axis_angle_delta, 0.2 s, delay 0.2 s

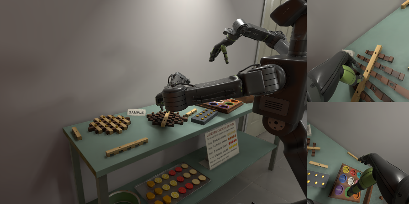R 463 -103 328, 1 0 -100, 100 0 1, 96, tips 15 -12 123, 21 106 124, 4 106 125, -13 107 122, -28 104 102. L 539 256 69, 0 1 -100, -100 -9 0, 13, tips 15 -27 125, 15 -66 126, 7 -43 74, -10 -40 66, -21 -39 60. Base. Camera -297 968 484, 76 -57 -32, -60 -80 0

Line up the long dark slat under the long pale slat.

right position: 0.0 0.0 0.0; thumb: 0.0 0.0 0.0
left position: 0.7 -0.1 0.1; rotation: 0.00 0.01 -1.00 17.8; thumb: 0.0 0.0 0.0; index: 0.0 0.0 0.0; middle: 0.0 0.0 0.0; ring: 0.0 0.0 0.0; little: 0.0 0.0 0.0
base: 0.0 0.0 0.0
